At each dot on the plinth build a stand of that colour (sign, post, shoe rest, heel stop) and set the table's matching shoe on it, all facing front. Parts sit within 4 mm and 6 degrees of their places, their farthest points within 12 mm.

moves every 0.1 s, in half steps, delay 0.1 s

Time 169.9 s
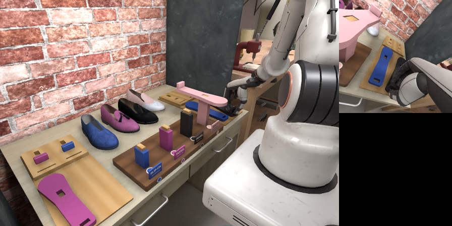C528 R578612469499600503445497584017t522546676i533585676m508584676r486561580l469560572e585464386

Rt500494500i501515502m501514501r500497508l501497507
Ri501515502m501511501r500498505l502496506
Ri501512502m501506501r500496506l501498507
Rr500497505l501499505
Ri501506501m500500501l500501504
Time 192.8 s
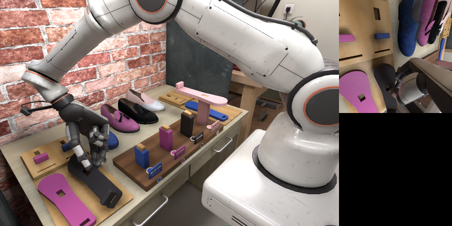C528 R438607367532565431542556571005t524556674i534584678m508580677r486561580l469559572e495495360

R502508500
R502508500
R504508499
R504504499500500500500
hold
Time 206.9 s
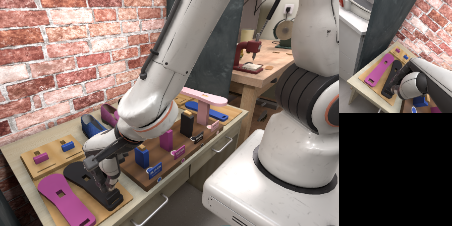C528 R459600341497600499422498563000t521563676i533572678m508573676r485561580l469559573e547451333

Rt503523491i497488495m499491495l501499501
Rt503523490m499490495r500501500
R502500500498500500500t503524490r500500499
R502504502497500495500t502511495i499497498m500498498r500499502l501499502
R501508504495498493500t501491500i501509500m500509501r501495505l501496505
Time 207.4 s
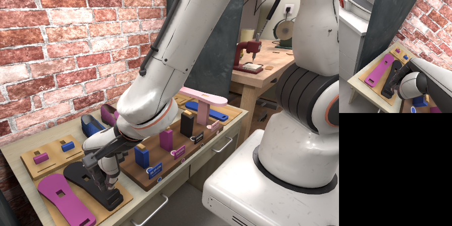C528 R459601341498600498422500563000t521564675i534573678m508573676r486560582l469558574e546451333

R499508504495498493500t501484500i502515500m500513501r500498507l500499506
R499508504495498493500t500480502i502514501m500514503l500499504
R499508504495498493500t500487501i500508500m500508501r500500503l501500503
R499510504495500493500i499503500r500500503l501500502
R499510504496500491500t500499500m501501500r500500503l501500503
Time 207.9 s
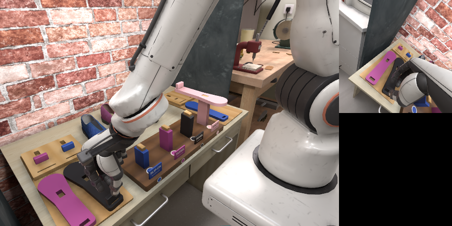C528 R459603342506600494421508561022t521545676i535588678m508589678r486557589l470555581e543452334

R501508504495498493500i499500500m501500500r500500503
R502502502i499499500r500500503l500500502
hold
R502498500500500500500
hold
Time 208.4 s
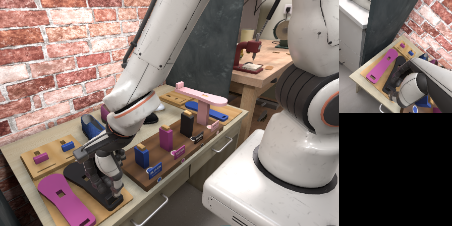C528 R459605342510599492421513561023t521544676i534588678m509589678r486557594l470556584e541453335

hold
R502508500
R504518501500502500500
R504522501
R502520500
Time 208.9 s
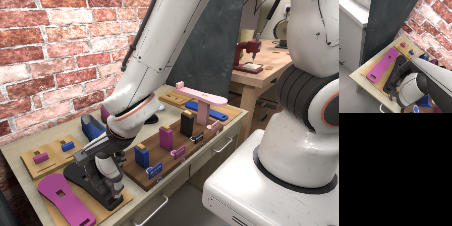C528 R459608342510599492422513561023t521544676i534588678m509589678r486557594l470556584e538454335

R502514500500500500500
R502508500
hold
hold
hold
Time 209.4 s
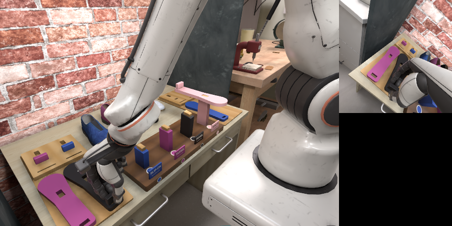C528 R459611342510599492422513561023t521544676i534588678m509589678r486557594l470556584e536455335

Rt500504500i500495500m500495500
hold
Ri500495500m500494500
Rt500503501i500495500m500494500
Ri500495500m500494500
Rt499500500i500499500m500499499
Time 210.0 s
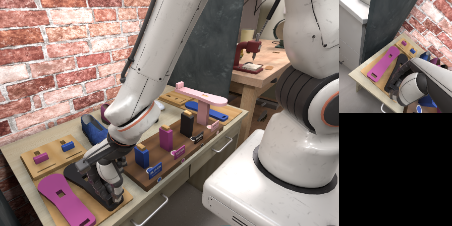C528 R459611342510599492422513561013t522548677i534582678m509582679r486557594l470556584e536455335

Rt501511496i499496498m499496497r500500498l501500498
Rt502522492i498492496m499491495r500500496l501500496
Rt503529489i497488495m499487494r500500496
Rt503527490r500500496l501501496
Ri498487495m499487494r500500496l501501496
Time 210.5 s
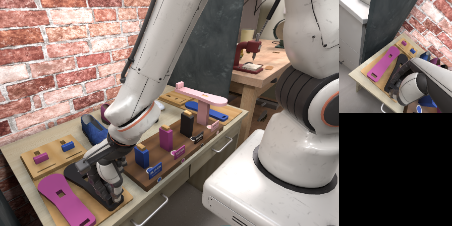C528 R459611342510599492422513561009t521550676i533581678m509581678r486557590l470556581e536455335

Rr500500496
Rr499501496l500501497
Rr499501496l500501497
hold
R502502500t503527490r500501497l500501497
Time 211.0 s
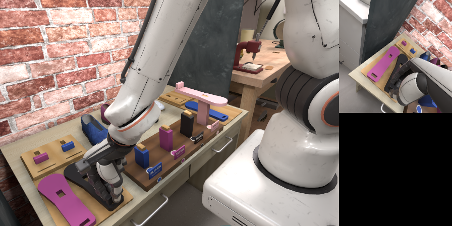C528 R459611342510599492422513561009t521550676i534580677m508581677r486557584l470558575e536455335

R504506501502500502500
R504506501
R506510499503500505500r500502498l500501499
R508514500505500505500
R511516498505500507500
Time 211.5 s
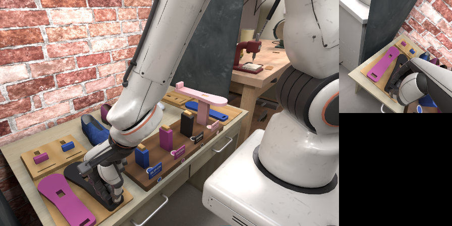C528 R459611342507600494422509561009t521550676i534580677m508580677r486559580l469559573e535455334

R513516499505500507500r499502499
R513518499506500509500
R513518499505500507500
hold
R508518500500500498500
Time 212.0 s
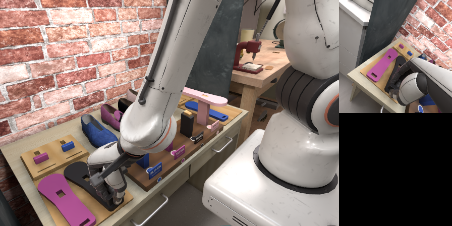C528 R459612342498600498421500562009t521550676i534580677m508580677r486561579l469560572e535456332

hold
hold
R510516500
R511516498
R511514498
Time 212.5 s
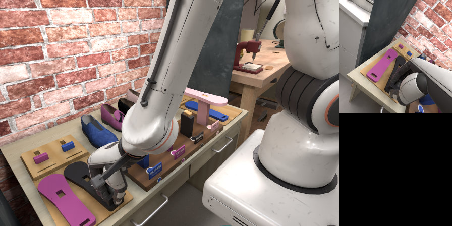C528 R459612342498600499422499562009t521550676i534580677m508580677r486561579l469560572e535456332

R510510500
R506500499
R504490499
R502488500
hold
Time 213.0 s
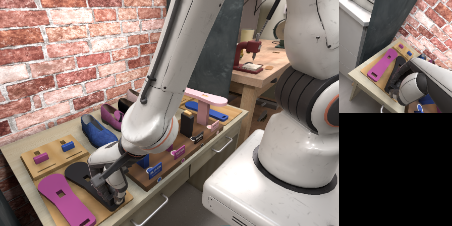C528 R460611341500600499421500562009t521550676i534580677m508580677r486561579l469560572e537455332

hold
hold
R502502500t501514496i499494498m500493497
R502506500t499500500i500499500m500499500
Rt500499500i500501500m500501500
Rt500499500i500502500m500502500
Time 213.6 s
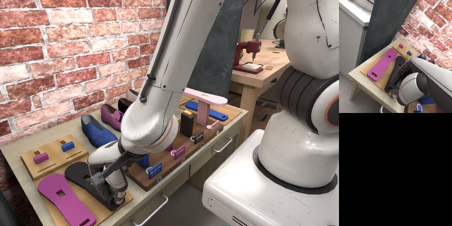C528 R460611341500600499421501562011t521548677i534581677m509581678r486561579l469560572e536455332

Rt500499500i500503500m500502500
R502500502t500498500i500503500m500503500
Rt500492499i500509500m500509500r500498505l501497503
Rt500493500i500509500m500510500l500498504
Rr500498510l501497508
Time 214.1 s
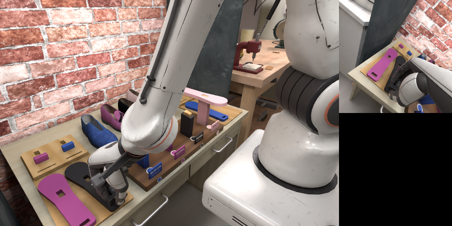C528 R460612342500600499421501562024t521542676i534588677m509588678r486560582l469558574e536455332

R502498500t500499500m500502500r500498507l500499505
R502482500t501495500i500506500m500506500r500500505
R500462500t501491500i500510500m500509500r500500503l501500502
R497452505498498498500r500500503l501500502
R493456513496498491500l501500502
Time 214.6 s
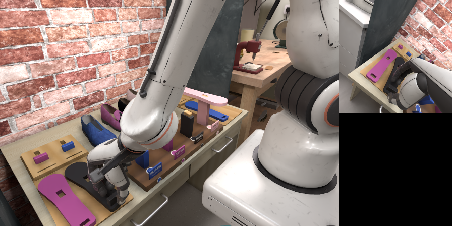C528 R460606342500600498421501562045t522533676i534600677m509600678r486558591l469556581e542453333

R490464520492494488500r500499502l500500502
R490470527493492486500l500500502
R495474532494490489500
R501476533496486489500l501499501
R507478536496484489500
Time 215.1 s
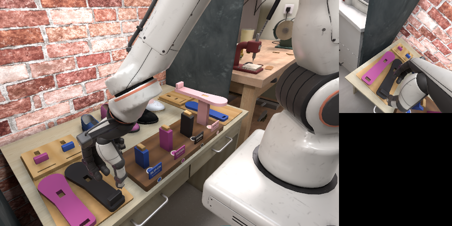C528 R459598348511599493418513556050t522530676i534602677m509602678r486557594l469556584e548451337

R510478539498482491500
R516480540499480494500
R519478543501478494500
R523478546501476494500
R525480544501476496500
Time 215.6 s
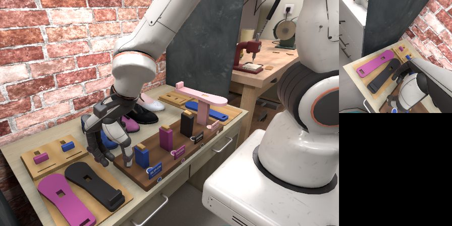C528 R463593359520598495411521540050t522530676i534602677m509602678r486557594l470555584e554449340

R528482543503476497500
R531482545503474497500
R533482546502474498500
R535482546504474499500
R537482547504474499500
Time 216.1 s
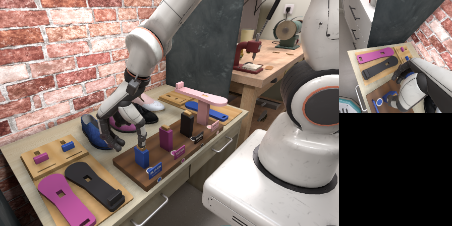C528 R471588371523597502404522518050t522530676i534602677m509602678r486557594l470555584e561448341

R541484548502472500500
R543484550502472502500
R545482550503472503500
R548482551503470503500
R554484554502468502500
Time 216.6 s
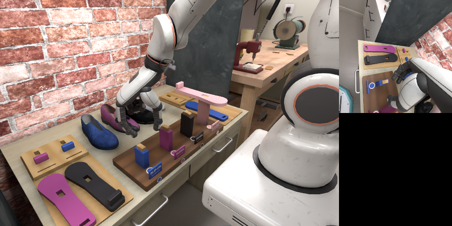C528 R482583384518598510402519493050t522530676i534602677m509602678r486557594l470555584e568448339

R559484558501466504500
R564484563501462504500
R570488564501460504500
R576490565502456502500
R582492565502452502500
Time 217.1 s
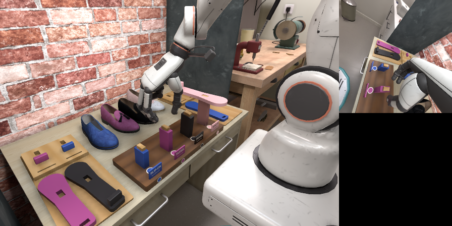C528 R498578401507599516409512460050t522530676i534602677m509602678r486557594l470555584e568448342

R579496560500452500500
R571500550501456496500
R554502536503466495500
R534504522503480495500
R517504508501490494500
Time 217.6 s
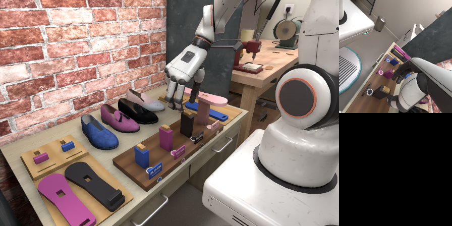C528 R516577414497598519430511429050t522530677i534602677m509602678r486557594l470555584e565449351

hold
R500500498
hold
hold
hold
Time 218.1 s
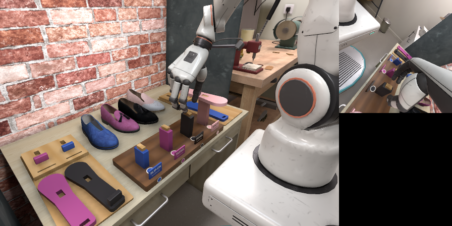C528 R517578415499598519432513428050t522530677i534602677m509602678r486557594l470555584e565449352

hold
hold
R500514498t500505500i499497500m500495500
R499528496
R499540496500500498500i500497500m500495500
R500542498t500504500i500497500m500495500
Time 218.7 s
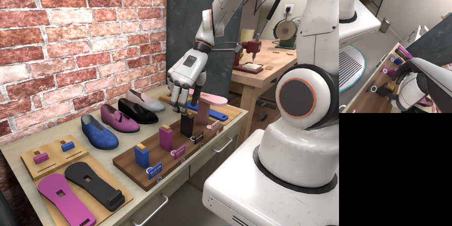C528 R517583414500598519432514428042t522535676i533599677m509597678r486557594l470555584e564450355

R502542498m500495500
R502538500t499504500i500497501m500495500
R502532498t499504500i500497501m500495500
R500522498t500504500i500496500m500495500
R500510498t500504500i500494500m500495500
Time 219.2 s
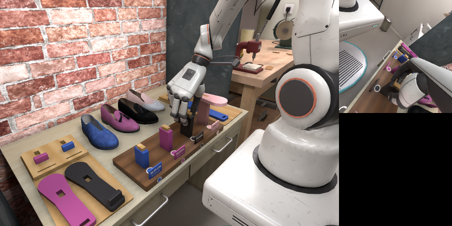C528 R517593414500598519432514428030t521541677i534595678m508589678r486557594l470555584e561452362

Rt500504500i500494500m500495500
Rt500504500i500495500m500495500
Rt500504500i500494500m501500500
R502500500t500499500i500494500
Ri500494500
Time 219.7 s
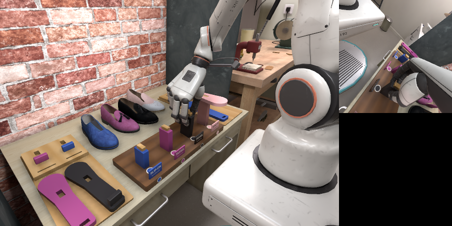C528 R517593414500598519432514428021t521544677i534586679m509586678r486557594l470555584e561452362

Rt500505499i500497499m500496499
Rt501518495i499494497m499492497r500501497l500501497
Rt503529491i498490496m499488495r500500496l501500496
Rt503530489i497487495m499487494r500500496l501501496
R500496498t503529490r500500496l501501496
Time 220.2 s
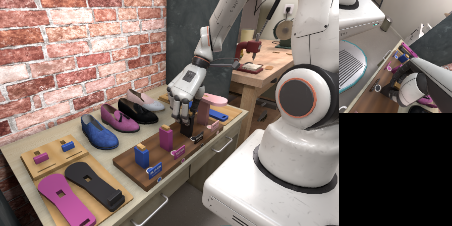C528 R517593414500598519432514428017t521546676i534584678m509584678r486557590l470556581e561452362

R500490498498500500500r500500496
R502484500496500501500t503527491r500501496l501501497
R500484510488502499500r500501496l500501497
R498488520480502500500
R495492522478502499500r500501496l500501497
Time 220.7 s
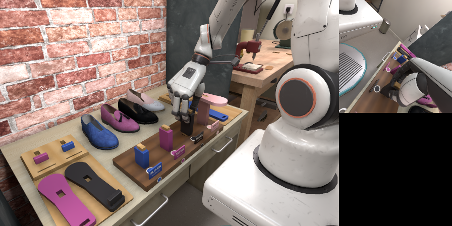C528 R516591416500599510432507427016t521546676i533585678m509584678r486558584l470558576e560454366

R498496518480500500500
R500500510488500499500r499501497l500501497
hold
Rm499486494r499502498l500501499
hold
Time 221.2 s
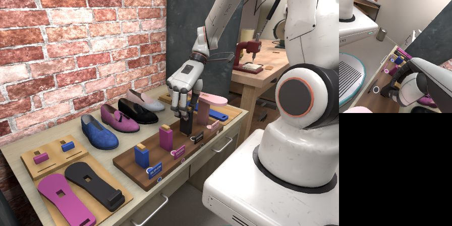C528 R516591418500600500432500427016t521546676i533584678m509584678r486559580l469559572e558457374

hold
hold
R500500498502500498500
R500504500503498497500
R500508500
R502510500
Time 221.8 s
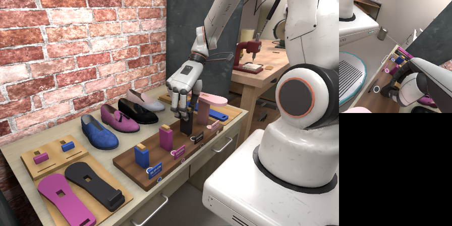C528 R516592418502600502432502427016t521546676i533584678m509584678r485560580l469560572e558457374

R502510498502500500500
R502512498
R502514498
R502516498
R502518498
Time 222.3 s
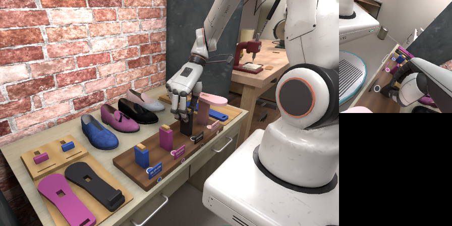C528 R516593418502600502432503427016t521546676i533584678m509584677r485560580l469560572e558457374

R502520498
R502518500
R502516500
R502516500
R502516498
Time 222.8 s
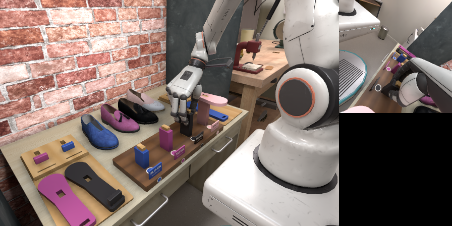C528 R516596418502600502432503427016t522546676i533584678m509584677r485560580l469560572e557458376

hold
R502506500
R502504500
Rt502528490i499488496r500501499
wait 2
R502500500
R502494498
hold
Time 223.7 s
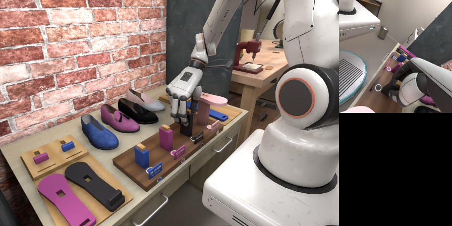C528 R516597418502600502432503427016t522546676i534584678m509584678r486561579l469560572e557458376

hold
R502496500
hold
R500498500
R500506500
R502514498
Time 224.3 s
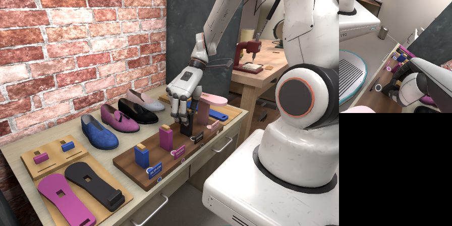C528 R516597418501600502432503427016t522546676i534584678m509584677r486561579l469560572e557458377

R502514498
R502514498
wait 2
R502508498t501521493i498491497m499490495
R502504498t500507498i499497499m500496498
Rt500499500i500501500m500501500
Rt500499500i500501500m500501500
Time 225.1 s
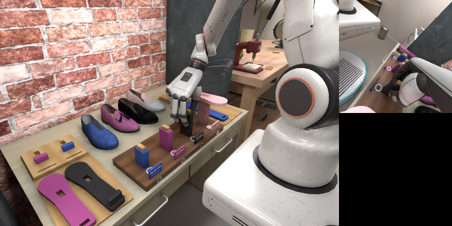C528 R516597418502600502432503427019t521545676i534585678m509585677r486561579l469560572e557458377

Rt500499500i500502500m500502500
Rt500498500i500502500m500502500
Rt500495500i500506500m500507500r500499502l500499502
Rt500490500i500511500m500511500r500496504
Rt501492500r500498508l501497507
